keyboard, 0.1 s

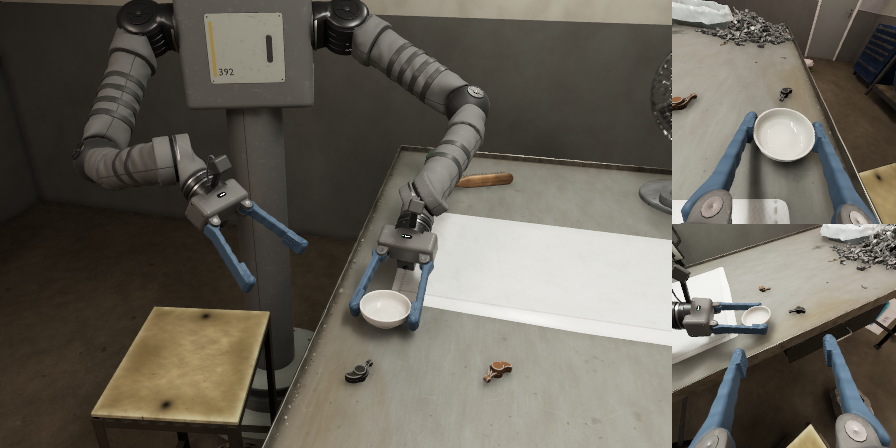R -102 489 764, 70 53 -48, -56 0 -83, 118. L 77 560 726, -34 41 -84, -93 0 38, 83. Camera 1442, 0 48 88, 100 0 0

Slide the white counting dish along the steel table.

L> f2 z32
